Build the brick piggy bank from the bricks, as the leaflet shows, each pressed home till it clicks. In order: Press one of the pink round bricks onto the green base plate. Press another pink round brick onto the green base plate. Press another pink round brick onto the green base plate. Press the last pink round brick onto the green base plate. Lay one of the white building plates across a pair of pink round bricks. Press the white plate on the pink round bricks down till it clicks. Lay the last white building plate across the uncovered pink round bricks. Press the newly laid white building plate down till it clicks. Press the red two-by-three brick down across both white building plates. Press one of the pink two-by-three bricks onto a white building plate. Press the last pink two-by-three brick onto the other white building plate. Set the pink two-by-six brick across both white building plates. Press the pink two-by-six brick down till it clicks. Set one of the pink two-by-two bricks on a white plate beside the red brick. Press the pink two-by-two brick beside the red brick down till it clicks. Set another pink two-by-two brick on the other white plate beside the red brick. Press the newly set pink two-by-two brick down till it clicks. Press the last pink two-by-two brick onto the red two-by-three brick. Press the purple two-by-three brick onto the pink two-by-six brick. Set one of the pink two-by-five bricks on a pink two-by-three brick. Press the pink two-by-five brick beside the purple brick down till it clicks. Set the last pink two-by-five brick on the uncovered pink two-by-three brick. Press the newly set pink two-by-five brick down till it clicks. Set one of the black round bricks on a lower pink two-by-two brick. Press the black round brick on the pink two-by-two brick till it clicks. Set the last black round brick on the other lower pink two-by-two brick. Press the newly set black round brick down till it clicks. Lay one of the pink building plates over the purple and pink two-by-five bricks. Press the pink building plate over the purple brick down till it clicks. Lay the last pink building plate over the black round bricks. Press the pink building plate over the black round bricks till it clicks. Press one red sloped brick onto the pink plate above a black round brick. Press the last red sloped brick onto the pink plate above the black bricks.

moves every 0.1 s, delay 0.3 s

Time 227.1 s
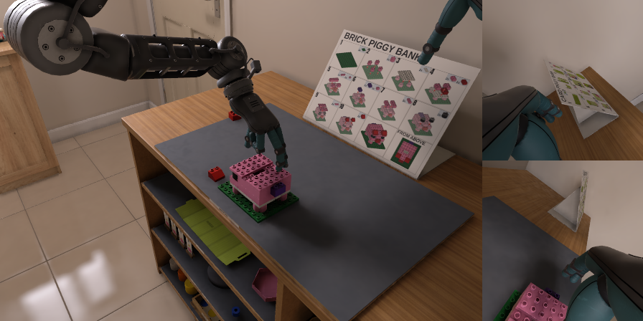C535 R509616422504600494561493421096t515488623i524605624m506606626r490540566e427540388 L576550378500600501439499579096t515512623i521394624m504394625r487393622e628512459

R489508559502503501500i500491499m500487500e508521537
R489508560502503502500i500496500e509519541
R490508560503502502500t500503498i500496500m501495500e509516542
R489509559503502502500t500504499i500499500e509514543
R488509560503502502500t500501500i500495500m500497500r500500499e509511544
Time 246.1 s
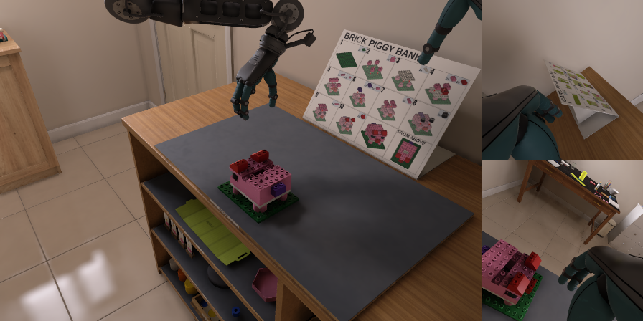C535 R506605455506600499418504442070t515504624i524590626m506589626r490540566e435541471 L576550378500600501439499579096t515512623i521394624m504394625r487393622e628512459

done
